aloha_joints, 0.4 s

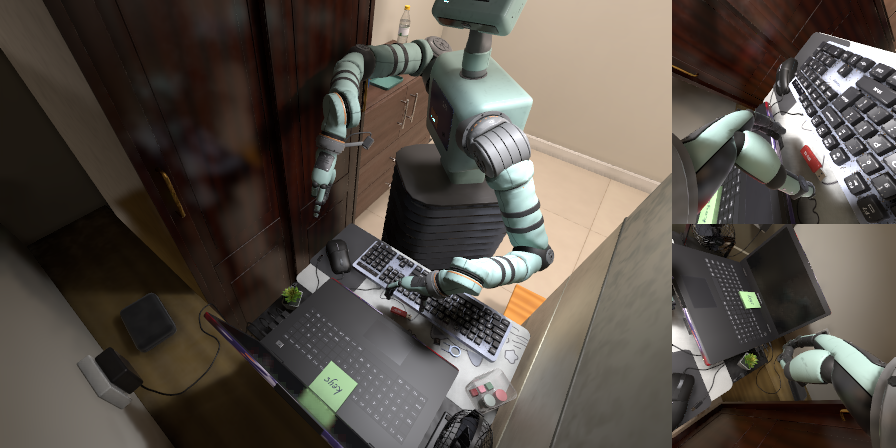R joints 114 0 -73 56 100 -70 36, 470 271 295, 14 -8 -99, 42 91 -2, 0, tips 27 65 80, 24 92 102, 4 34 54. L joints -22 23 41 129 96 -100 -21, 259 435 65, 9 11 -99, -84 55 -1, 74, tips 13 4 104, 18 -82 105, 4 -83 105. Torso joints 225. Camera 495 842 836, -8 -67 -74, -100 9 2
[-0.388, 0.396, 0.708, 2.253, 1.682, -1.746, -0.363, 0.92, 0.013, 0.004, 0.104, 0.018, -0.082, 0.105, 0.004, -0.083, 0.105, 1.998, 0.004, -1.266, 0.983, 1.753, -1.222, 0.626, 0.00, 0.027, 0.065, 0.080, 0.024, 0.092, 0.102, 0.004, 0.034, 0.054, 0.225]

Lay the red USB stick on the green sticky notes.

[-0.360, 0.347, 0.679, 2.167, 1.651, -1.744, -0.493, 0.91, 0.013, 0.004, 0.105, 0.018, -0.082, 0.105, 0.004, -0.083, 0.105, 1.998, 0.004, -1.266, 0.984, 1.754, -1.223, 0.626, 0.00, 0.028, 0.066, 0.080, 0.024, 0.092, 0.102, 0.004, 0.034, 0.054, 0.225]
